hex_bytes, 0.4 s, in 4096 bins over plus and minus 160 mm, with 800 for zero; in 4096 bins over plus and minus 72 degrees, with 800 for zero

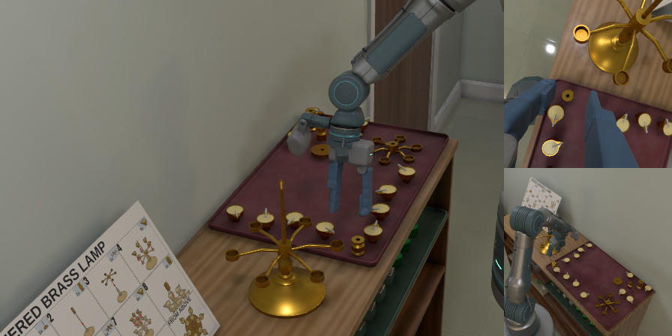R 117 985 1474, -13 96 -26, -90 -1 44, 52. Base. Camera 1961, -3 51 86, 100 6 0

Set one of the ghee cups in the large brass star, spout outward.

52469793C81B69C7926B7800800800
